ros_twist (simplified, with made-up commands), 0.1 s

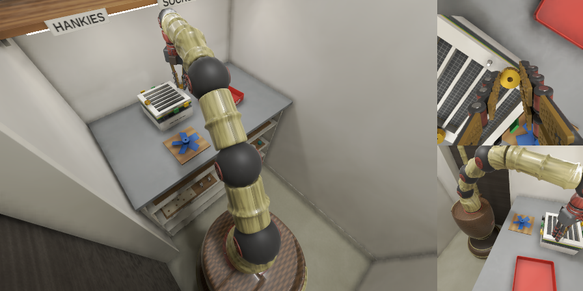R 760 -231 966, 0 0 -100, -77 -64 0, 25. Base. Camera 37 141 1513, 45 -39 -80, -65 -76 0

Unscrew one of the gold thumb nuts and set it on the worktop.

twist: {linear: {x: -0.161, y: -0.045, z: -0.016}, angular: {x: 0.00, y: -0.01, z: -1.48}}
gripper: {position: 0.016}
cmd_vel: {linear: {x: 0.000, y: 0.000}, angular: {z: 0.00}}
